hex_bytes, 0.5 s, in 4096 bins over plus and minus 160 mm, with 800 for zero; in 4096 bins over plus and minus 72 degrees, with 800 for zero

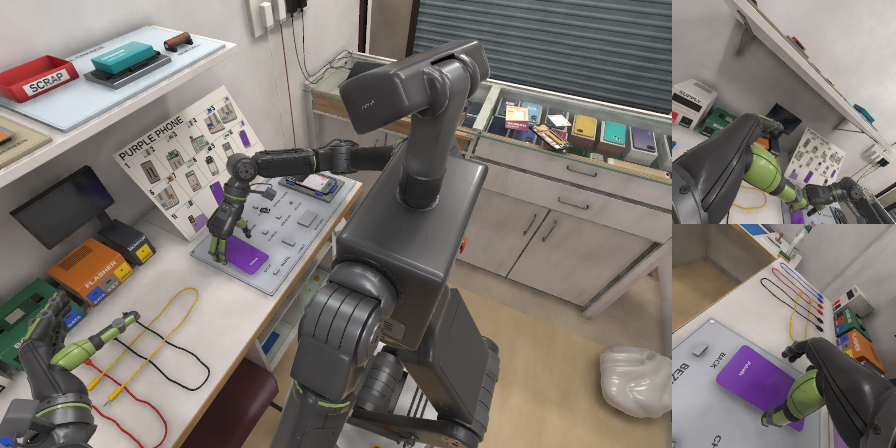R -285 734 571, 0 100 -2, -52 -2 -85, 88, tips 15 -5 124, 24 98 125, 6 98 125, -10 41 66, -22 39 60. L -371 464 244, 19 17 97, 97 11 -21, 96, tips 15 12 123, 21 -106 124, 4 -106 125, -13 -107 122, -28 -104 102. Base. Camera 773, -1 75 66, 100 1 0

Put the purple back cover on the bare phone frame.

8147CF8A88097F58291418008008008008008008008008008008008008008008007FC7FC7FC800800800000800800800800800800800800800800800800800800800800800800
